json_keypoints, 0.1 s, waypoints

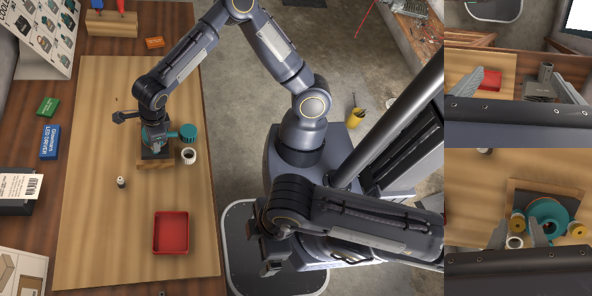R 514 -151 128, 0 0 -100, 24 -97 0, 34. L 296 217 299, 0 0 -100, 0 100 0, 110. Base. Camera 491 411 1013, -17 -51 -84, -99 12 12
{"right": {"points": [514.3, -151.4, 247.8, 507.3, -124.8, 127.9, 520.1, -177.5, 127.7]}, "left": {"points": [296.6, 216.7, 419.0, 296.3, 281.8, 299.0, 296.3, 151.8, 298.9]}, "base": [0.0, 0.0, 0.000]}

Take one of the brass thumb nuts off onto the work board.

{"right": {"points": [514.3, -151.9, 248.4, 526.4, -127.3, 128.5, 501.5, -175.5, 128.3]}, "left": {"points": [297.1, 216.8, 418.2, 297.0, 281.8, 298.2, 297.0, 151.8, 298.1]}, "base": [0.0, 0.1, 0.000]}
